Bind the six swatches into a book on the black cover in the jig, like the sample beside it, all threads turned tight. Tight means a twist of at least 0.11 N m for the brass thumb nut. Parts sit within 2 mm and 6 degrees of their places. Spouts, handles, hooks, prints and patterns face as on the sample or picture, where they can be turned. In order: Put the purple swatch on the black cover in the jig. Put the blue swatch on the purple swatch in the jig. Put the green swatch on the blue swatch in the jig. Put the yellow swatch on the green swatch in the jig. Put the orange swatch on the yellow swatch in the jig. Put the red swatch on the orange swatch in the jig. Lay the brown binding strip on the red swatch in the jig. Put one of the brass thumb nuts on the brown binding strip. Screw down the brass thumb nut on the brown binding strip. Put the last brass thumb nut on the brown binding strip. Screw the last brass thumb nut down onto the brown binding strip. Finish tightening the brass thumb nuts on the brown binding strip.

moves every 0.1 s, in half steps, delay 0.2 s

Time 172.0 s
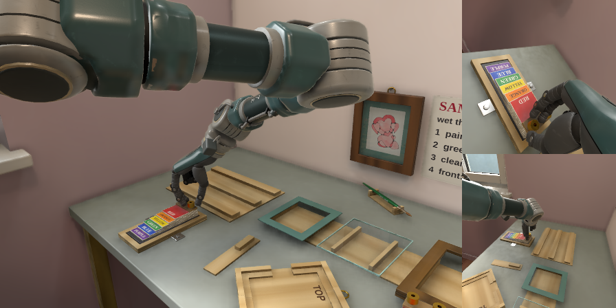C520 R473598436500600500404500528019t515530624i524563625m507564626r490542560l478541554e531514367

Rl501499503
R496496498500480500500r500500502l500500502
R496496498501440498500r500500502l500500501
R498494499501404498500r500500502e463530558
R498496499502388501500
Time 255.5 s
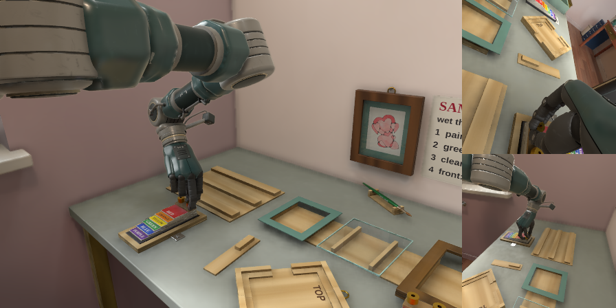C520 R475599438500600500544500410006t513533623i521545621m503564625r490543556l478542551e503512402

Ri503526504m502498500r500500504
Rt501499500i502509502m501497500r500500504l500500503
Ri500497501r500500502l500500502
Ri500492500r500500502l500500502
R499496497r500500502
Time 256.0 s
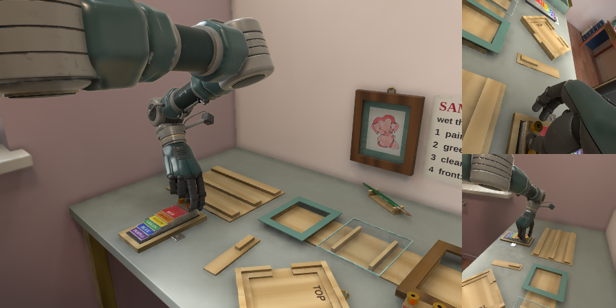C520 R474599437500600500544500410028t515527624i524574626m506567625r490541563l479540557e503512402

R499492497
R499486497r500499501l500499501
R499486497
hold
hold
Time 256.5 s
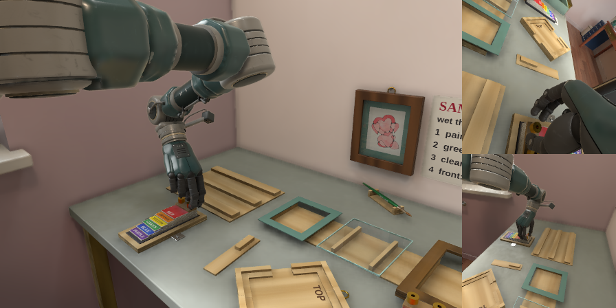C520 R474597437500600500544500410025t515527624i524567625m506567625r490541566l478539559e503512402

hold
R498490499
R498482499
R497478496
R498480495
R499486497
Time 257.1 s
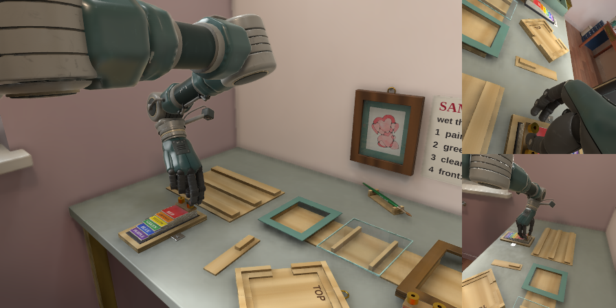C520 R475595437500600500544500410025t515527624i524567625m506567625r490540566l478539560e504511402

hold
hold
hold
hold
Rt500499500i500502500m500499499
Rt500491502i499511502m500491494
